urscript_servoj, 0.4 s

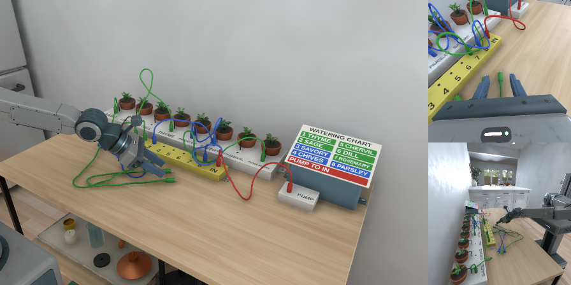R joints -67 85 -75 124 -78 -26 -10, 563 -58 54, 47 -60 -65, -79 -62 0, 44. Torso joints 431. Base. Camera -76 -588 625, 75 42 -51, 51 -86 4
servoj([-1.1760, 1.4915, -1.3115, 2.1609, -1.3540, -0.4495, -0.1724])
rq_move(153)
set_torso([0.431])
set_base([0.000, 0.000, 0.0000])

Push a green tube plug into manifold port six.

servoj([-1.1223, 1.5356, -1.2734, 2.1061, -1.3355, -0.4187, -0.1346])
rq_move(180)
set_torso([0.424])
set_base([0.000, 0.000, -0.0002])
